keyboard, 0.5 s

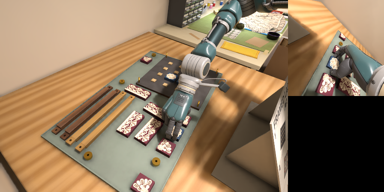R 126 493 386, -3 100 -6, -52 -7 -85, 43, tips 15 18 124, 24 76 125, 6 76 125, -10 40 60, -21 40 55. Base. Camera 522, 2 66 75, 100 -3 0

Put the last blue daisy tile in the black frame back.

> d4 r44 w20 x15 ring 0 1 -2 little 0 1 -2
